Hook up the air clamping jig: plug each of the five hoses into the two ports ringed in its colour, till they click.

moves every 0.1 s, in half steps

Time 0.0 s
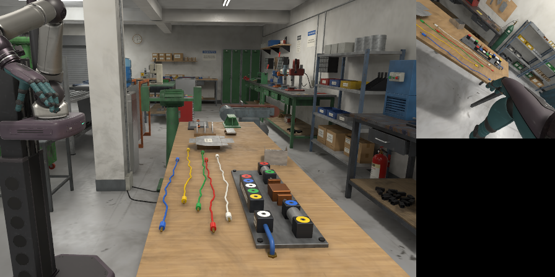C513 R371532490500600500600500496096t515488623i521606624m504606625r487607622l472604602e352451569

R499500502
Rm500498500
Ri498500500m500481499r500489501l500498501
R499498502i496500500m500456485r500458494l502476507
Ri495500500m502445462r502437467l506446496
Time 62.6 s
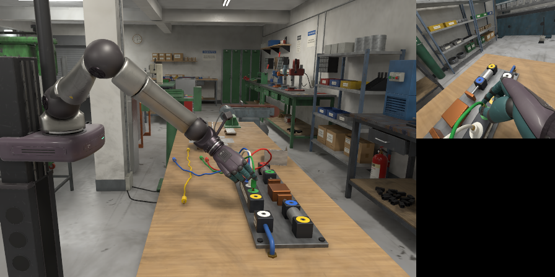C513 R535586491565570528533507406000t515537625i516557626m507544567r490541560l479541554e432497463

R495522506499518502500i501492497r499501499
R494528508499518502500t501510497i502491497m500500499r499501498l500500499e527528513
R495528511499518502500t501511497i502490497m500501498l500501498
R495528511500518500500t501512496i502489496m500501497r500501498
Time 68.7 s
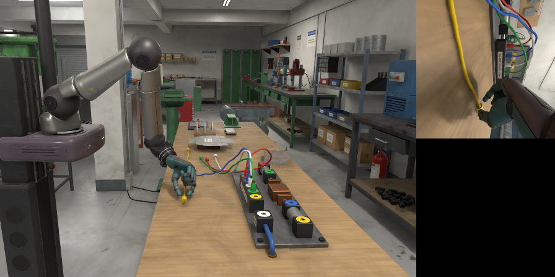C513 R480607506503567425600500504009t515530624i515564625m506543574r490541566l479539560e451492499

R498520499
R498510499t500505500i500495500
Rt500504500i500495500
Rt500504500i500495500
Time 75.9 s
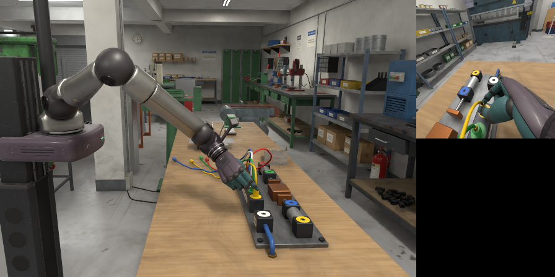C513 R535590480570571505505502400000t517537624i516556625m506545563r490542556l478542551e438502466

hold
hold
R497512505
R498496499i502488496r500501500
R498492499t499507497i501493497m500500502r500500501l500499501
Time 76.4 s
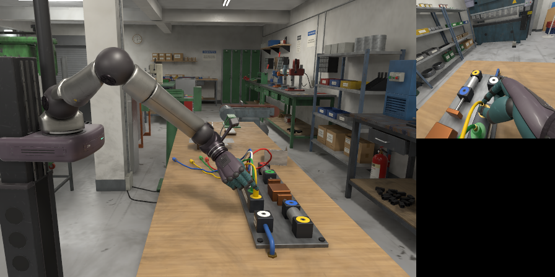C513 R535589480569572505505502400000t516537624i516556625m506545563r490542556l478542551e438501466

R496492500t499497499i499503499m500497504r500499504l501497503e493498492
R480490500t499491500i498509500m500499509r500499506l501498507
R457484497t500490500i499510500m500500508r500499505
R426476493500490500500t500492501m500501505l500500504
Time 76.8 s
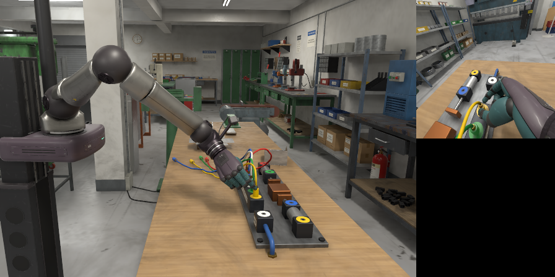C513 R532588480569573506505503400008t515530624i515563625m506543572r490541562l479539557e435499465

R403472494499478502500t500497500m500500502r500500502
R397474516498466504500i500501500m500500501r500500502l500500502e417440465
R405480546500458504500t500502500r500499503e428452475
R430492582500454504500t500507499i500496499r500499502l501500500e455470488
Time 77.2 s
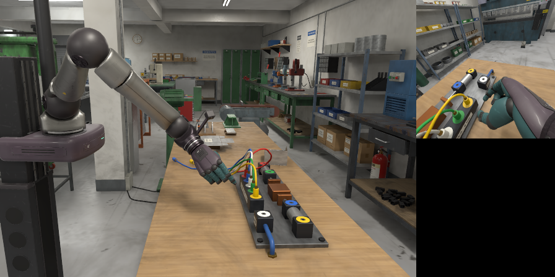C513 R515584483565574517523503403013t515527624i515567625m506543574r490541565l478539560e422489459

R450500605498454504500t500502500i500498500l501500500e483484499
R464506618498454504500t500503499i500497499e504494506
R469506622498452504500t500498501i500500501e513498510
R469506621498452504500t500502500i500498500e516500512
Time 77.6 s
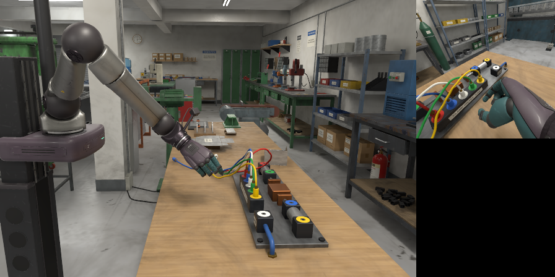C513 R507584503556575534549503413008t515531624i515564625m506543574r490540566l479539560e421487459

R468506620496452503500t501506499i501494499m500500498r500500498l500500498e520502514
R468506620496452503500t500499500i499500500m500500501r500500501l499500500e525504516
R468506620496452503500r500500501l500500501e529506518
R465506621496454503500i499504501l500500501e532508522
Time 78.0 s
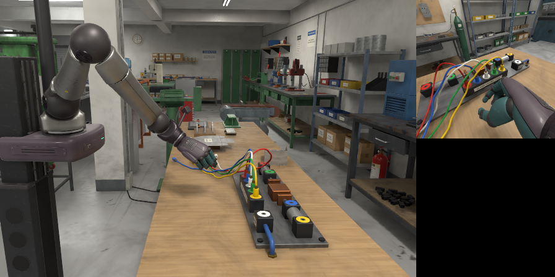C513 R501586525542577547573502431007t515532624i515563625m507543574r490540566l478539559e425487462

R463506620496454503500
R460506618497454501500
R458506617497452501500
R453508617497452501500
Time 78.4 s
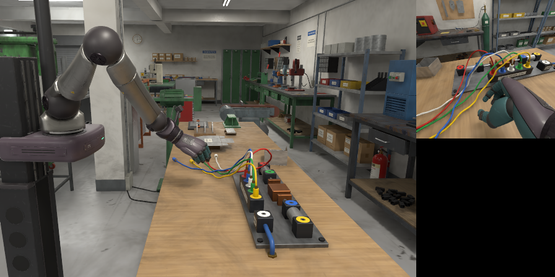C513 R494587546527579555589502455009t515530624i515564626m507543575r490540566l478539560e431489468

R450508616497452501500
R448508615496454500500e543514540
R446508614496454500500
R448508615496454500500
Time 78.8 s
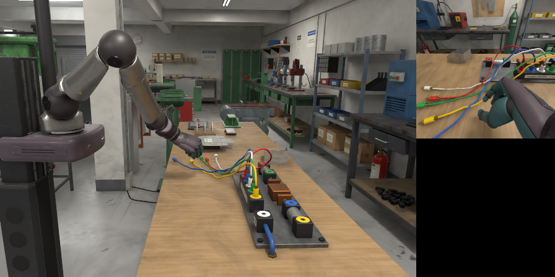C513 R484589567510581558598501482009t515530624i515564626m507543575r490540566l478539560e439490475

R446510614497452501500
R446510614496452498500
R446508614496452498500
R446508614496454498500
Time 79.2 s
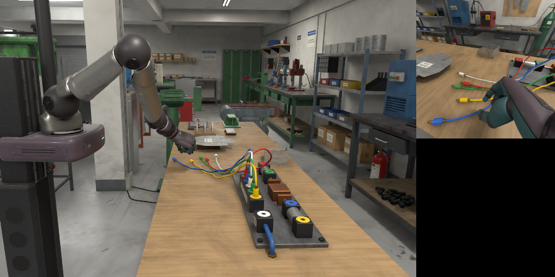C513 R475591585495582557600501508009t515530624i515564626m507543575r490540566l478539560e447491488

R446510614496454498500
R449518608496456498500e537520580
R455528596498460499500e536532573
R469538561498474499500e532546544
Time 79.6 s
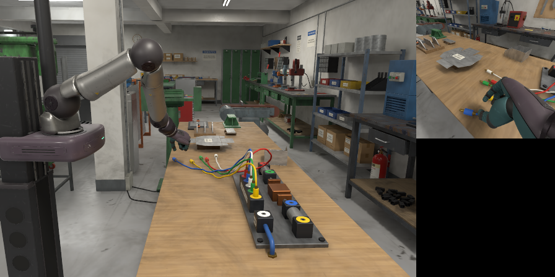C513 R465594608478584551592501538009t515530624i515564626m507543575r490540566l478539560e453494503

R484544528e526548519
R493532506501496498500e516538503
Re508518497
hold
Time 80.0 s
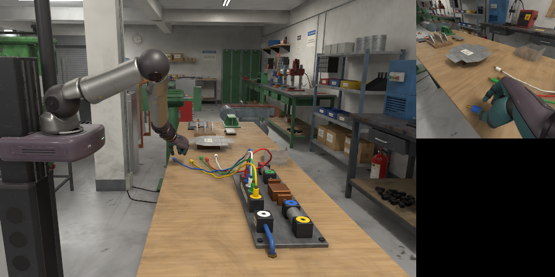C513 R463600611476584549590500544009t515530624i515564626m507543575r490540566l478539560e457501506

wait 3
R499498497
R501498498
hold
R499498497
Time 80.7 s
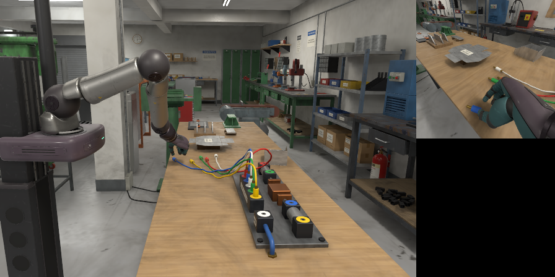C513 R463600611476584549590500544009t515530624i515564626m507543575r490540566l478539560e457501505

hold
hold
R497520496
R496540494
R496546494
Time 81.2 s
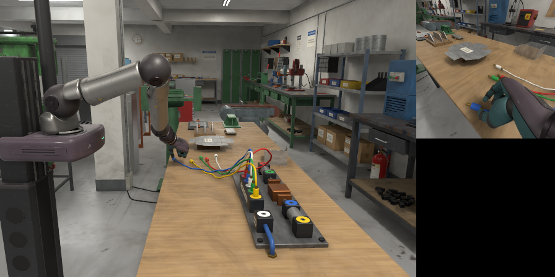C513 R463605611476584549590500544009t515530624i515564626m507543575r490540566l478539560e458504505

R497536496t500505500i500495500
R496520498498500499500
R496510498i501494500
Rt500504500i501494500
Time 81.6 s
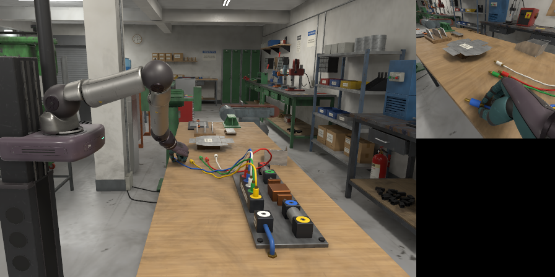C513 R462609611476584549590500544002t515534624i516559626m507543575r490540566l478539560e459509505

R499500497500500500500i501494500
Rt500504500i501494500
Rt499501499i500497499
Rt500507498i501492497m500500498r500500499l500500499
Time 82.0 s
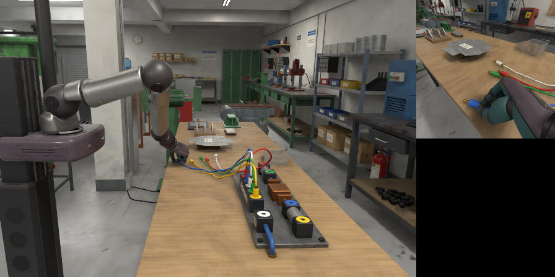C513 R463609610476584549590500544000t516535625i516555626m506543575r490540566l478539560e459509505

Rt500513496i502487495m500500497r500500497l501500497
Rm500500497
R498496499t500512497i502488496m500500497r500500497l501501497
R498482499t500513496i502487495m500500497r500500497l501501497
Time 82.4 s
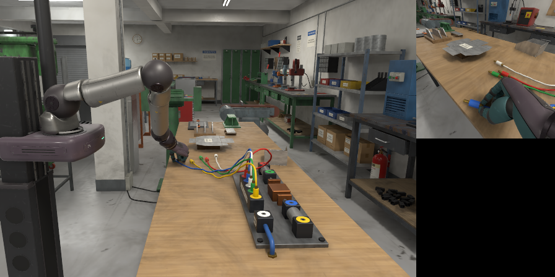C513 R463608610476584548590500544000t516536625i516555626m507544571r490540563l479539556e459509505

R500462496498500499500t500511497i502488496m500500497r500500497
R507442470492498494500t500507498i501491498m500500497r500500497l500500498
R519432441483498490500t500506498i501493498m500500497r500501498l500500498
R532436409477498487500t500507498i501492497l500501499
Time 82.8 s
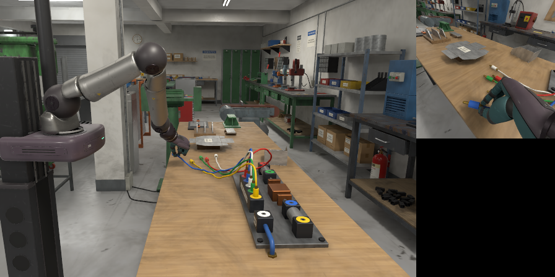C513 R465599604479588543590499545000t515535625i516553626m507544567r491540559l479540553e454495505

R538446392474498485500t500508498r499502499l500501500
R541454385474496485500t500510498
R543456381474496485500i501494498
R543458381474496485500t500512497i501493498
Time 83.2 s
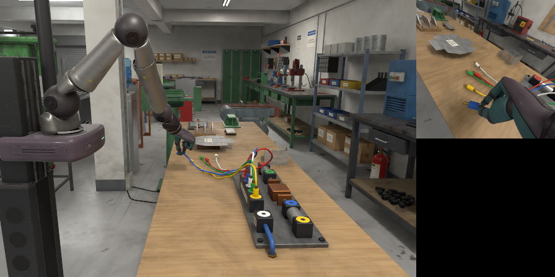C513 R472592586486594530589499546000t515534626i517552626m507544566r490542559l479541554e441475503

R543458381472498484500r500500501
R542458383473498483500
R542458383473498483500
R540460382475498484500
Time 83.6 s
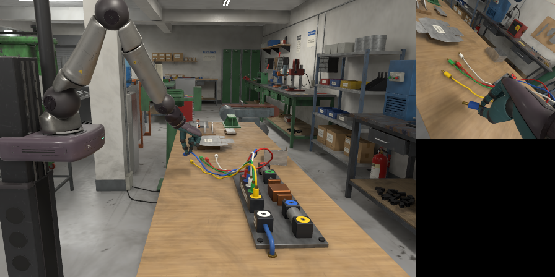C513 R482584562497599512588497548000t515535625i516552626m507544566r490542560l479541554e428463502

R541460380474498485500
R540460382474498485500
R542460383473496483500
R542460383473498483500
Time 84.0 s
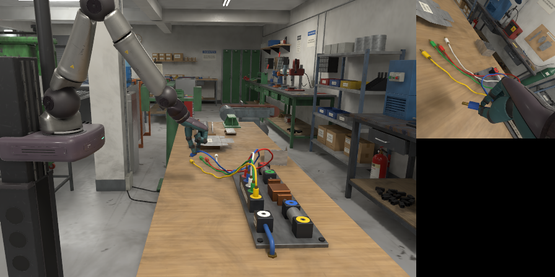C513 R490577540507600495586496550000t515535625i516552626m507544566r490542560l479541554e418457501

R541460380473498483500
R541462380475498484500
R539464381475498484500
R539464381475498482500
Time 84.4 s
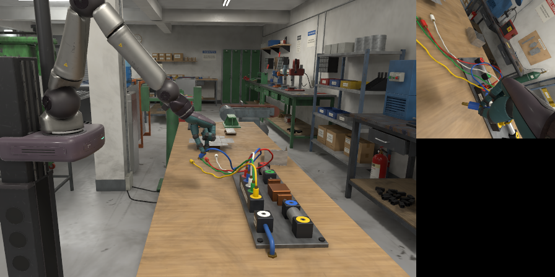C513 R498570518517596480585495552000t515535625i516552626m507544566r490542560l479541554e412455497

R537464380474498481500
R538464378474498481500
R538466378475500484500
R541470380475500482500
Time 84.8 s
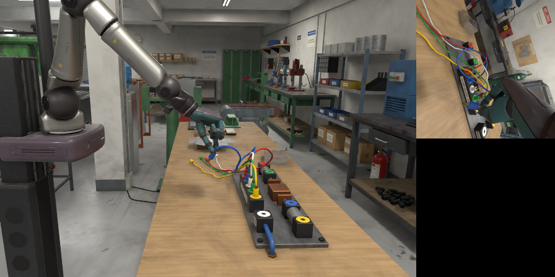C513 R506564496528590466584494553000t515535625i516552626m507544566r490542560l479541554e408455491

R549474384475500482500
R562482392474498481500
R580492405474498481500e544536468
R599508427474500481500t501513497i502491497r500500499e569546480
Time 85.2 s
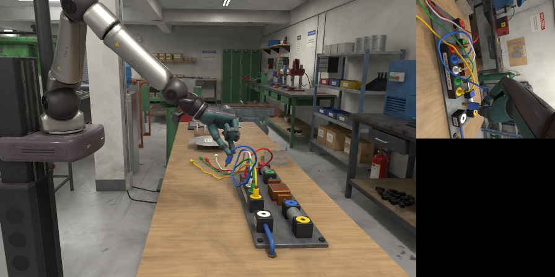C513 R519561477538579453583493555000t515535625i516552626m507544566r490542560l479541554e411459485

R611520448475500482500t501514496i502490496l500500499e588554495
R618532470475500482500m500501499
R621538487475498479500i501489496
R623544497475498479500
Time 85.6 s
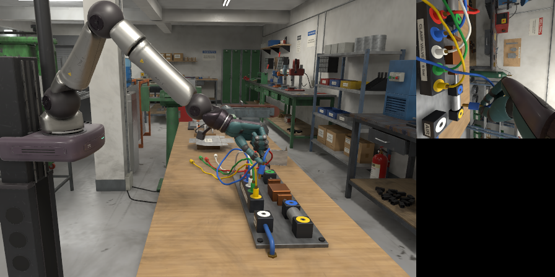C513 R541567470547567442582492557000t514537625i516554626m507545565r490542559l478541553e428470485

R622546500476500480500m500500501l501500501
R606554501481500484500r500500501
R583560502487500490500
R548560501
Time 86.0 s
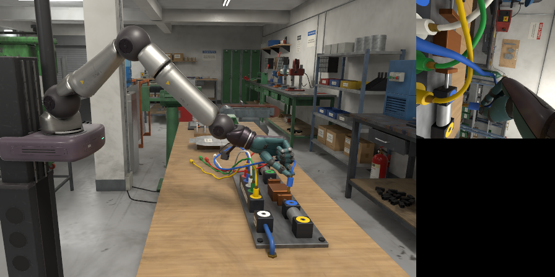C513 R559576470552556435581491557000t514537625i516554626m507544566r490542560l479541554e445485491

R520552500497500496500
R501534503
Rt502511497i502489497r500500499
R497502501t501510497i501490497
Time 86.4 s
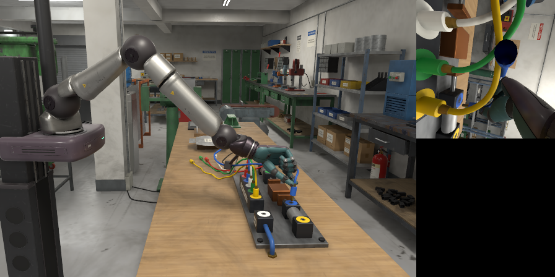C513 R561582470552555435581491558000t514537625i516553626m507544566r490542559l479541554e448492491

hold
hold
hold
R498480499
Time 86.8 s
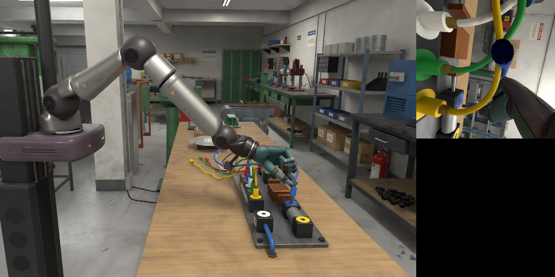C513 R561582470552555435581491558000t514536625i516553626m507544566r490542559l479541554e449492491

R495458502502500501500
R473432509508502506500
R448420522516504512500
R418424534522506515500
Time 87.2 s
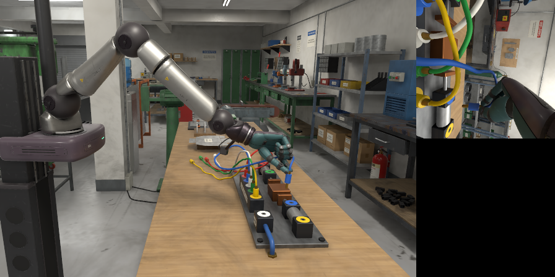C513 R555571472549561438582491556000t514536625i516553626m507544566r490542559l479541554e443483493

R395436543525508518500i502491497
R385446547526508519500t502512497i502490497
R382448548526508519500i502489496m500500499l500500499
R382448548526506519500
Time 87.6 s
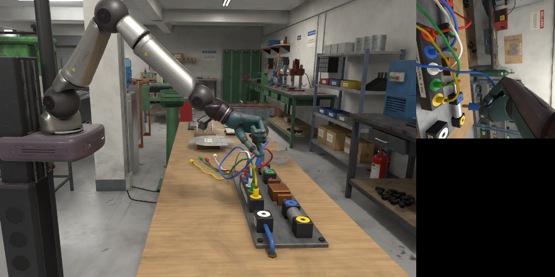C513 R535561481539575446586492551000t514537626i517553626m507544566r490542559l479541553e429465497

R382450548527506517500t501512496
R382450548527508517500m500500501
R383452551527508517500l500500501
R388456560527508517500r500500501
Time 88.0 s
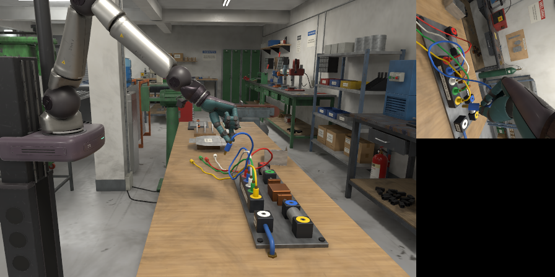C513 R516554489530585457588493547000t514537625i517553626m507544566r490541559l478541553e411453500

R396468570527508517500
R429494590528506516500
R461520605530506516500
R485542617530506516500
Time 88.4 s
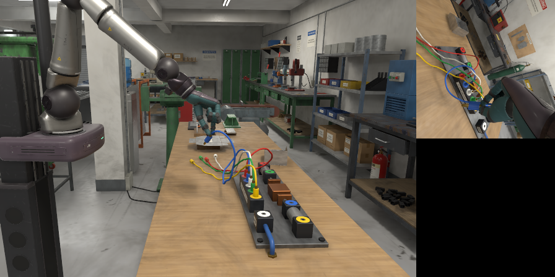C513 R502553507518595473591494541000t514537625i517553626m507544567r490541560l478541554e400448506

R491552617528508516500
R482554618529508514500t501510497i501491497r500500499
R473552618529508514500
R463550615530508512500
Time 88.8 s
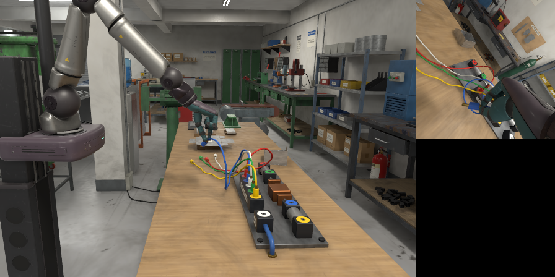C513 R498563529508599489593496536000t514537625i516553626m507544567r490541559l478541554e407450511

R461548614530508512500
R457548615530508512500
R457548615530508512500
R457550615528508511500
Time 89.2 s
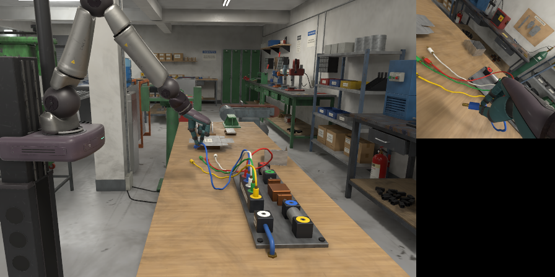C513 R491571548501600505595497531000t514537625i516553626m507544567r490541559l478541554e413452513

R457550615529508509500e559534484
R457550615531508510500
R456548612531508510500
R458548613531508508500t502511497i502489497m500500499
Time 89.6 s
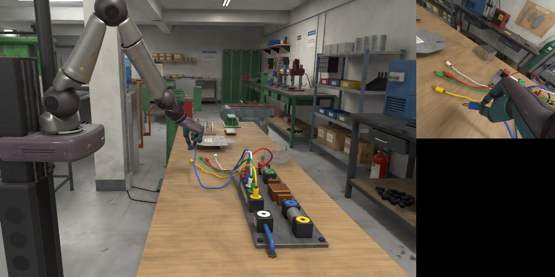C513 R483581572495597525597499525000t514537625i516553626m507544567r490541559l478541554e425459510

R457548615531510508500t502509497i502491497
R455550614531510508500
R455550614531510508500m500500501
R455552614531508506500t501511498i500494498m500500501
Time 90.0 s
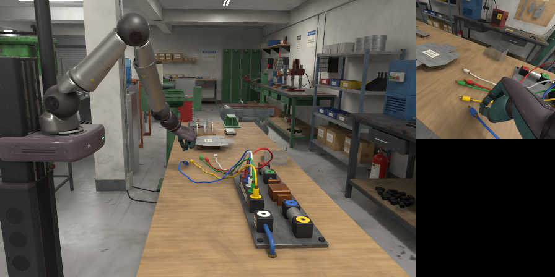C513 R476589590492591541598500520000t514538625i518548625m507544566r490541559l478541554e441474508

R458552606531508506500t502512497i501493497m500500499r500501499l501500499
R470536572t502514496i501491496m500500498r500501498l500500498
Rt501508498i500497499m500499501r500500502l501499501
Rt502515495i502489496m500500501r500500501l500500501
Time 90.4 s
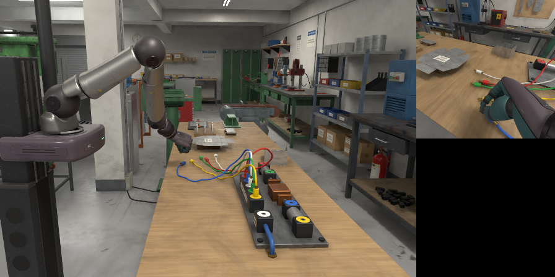C513 R470596605492585553599500516000t514541625i517551626m507544566r490542559l479540554e453490511

R497498496502500501500t502514496i502489496m500500499r499501499l500501499
Rt502505499i501497499l500501498
Rt502502499i500499500m500500501r500499501l500500501
Rt502501499i500501500m500499505r500498505l501498504
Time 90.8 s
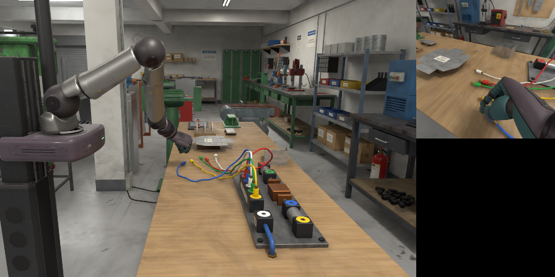C513 R470596605491584553599500516000t514540625i517551626m507544566r490542559l478541553e453490510

Rt501503498i500499499m500499506r500498506l501498505
Rt501506498i501496499r500500502l500500502
R497500492500506500500t501504498i500497499r500500501l500500501
R494504484500516500500t501496500i499504501m500500502r500500502l500500501
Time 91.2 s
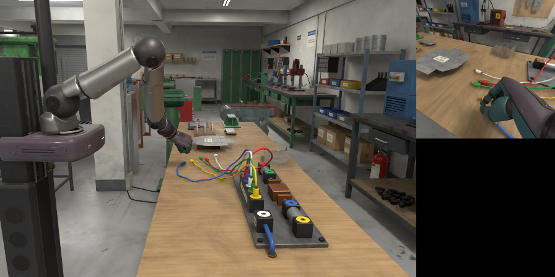C513 R470596605492584553599500515000t514541624i517552626m507543571r490541563l478540557e453490510

R492508479500526500500t501489500i499512500m500500503
R491510476500534500500t501489500i498516501r500500502l500500502
R492508474501536498500i498511499r500500502
R490508475501538498500t500496500i499505499
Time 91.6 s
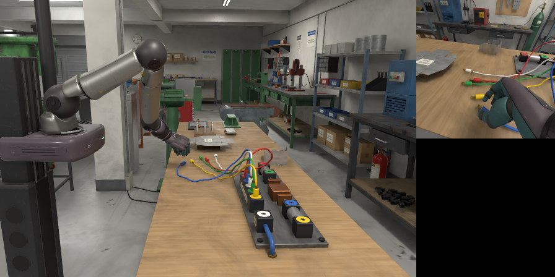C513 R470598601503584554600500494010t515529624i515564626m507543574r490541566l478539559e454492513

R491508476500538500500t500499500l501500501
R491510476500538500500
R491510476500536500500e512524526
R492510474501532498500t500501500e512526517
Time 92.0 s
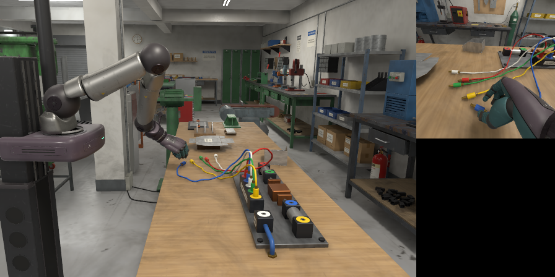C513 R469600596516584552596500471011t515528624i515565625m507543574r490541566l479539560e456495517

R494506480500524500500
hold
hold
hold
R498502499
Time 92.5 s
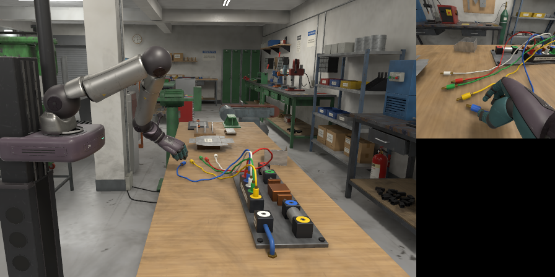C513 R469601594520584551593500463010t515529624i515565625m507543574r490541566l479539560e457498519

R498520499501500498500
R498540499
R498544499
R498534499t500504500i500497500
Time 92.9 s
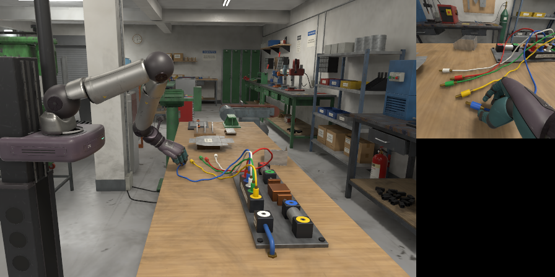C513 R469606595520584551593500464010t515529624i515565625m507543574r490541566l479539560e459503521

R498518499
R498510499t500504500i500497500
Rt500504500i500496500
hold
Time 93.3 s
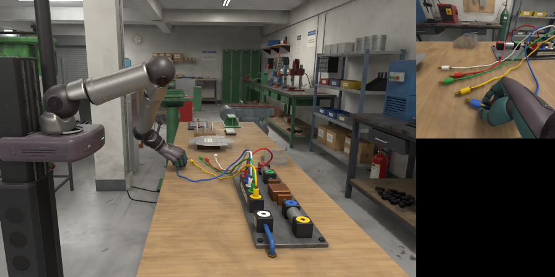C513 R469609595520583551593500464004t516533624i516561625m507543574r490541566l479539560e459505522

Rt499504500i500496500
Rt499504500i500496500
Rt499504500i501496500
Ri500498500
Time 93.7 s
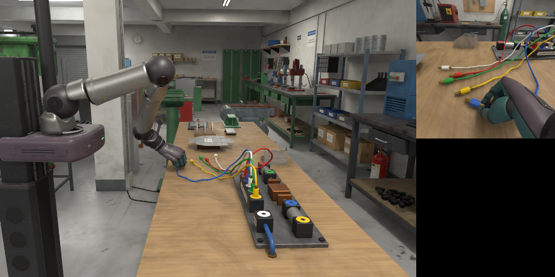C513 R469609595520583551593500464000t516536625i516558626m507543574r490541566l479539560e459505521

Rt499504498i501496498r500500499l500500499
R499498497t499509497i501492497m500500498r500500497l500500498
R499482497t500512496i502489496m500500497l500500497
R499462493497498501500m500500497r500500497
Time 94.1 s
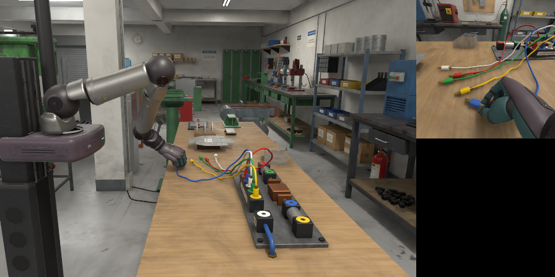C513 R469609595520584551593500464000t516537624i516556625m507543573r490541564l479539558e459504521

R507438472489492504500t499507498i501493498m500500497r500500497l501501497e471424459
R516422443480486506500t499505499i500495499m500500497r500500497
R524422412472480507500i501495498m500500497r500500497l500501498
R528428394471478506500m500500497r500501498l500501498
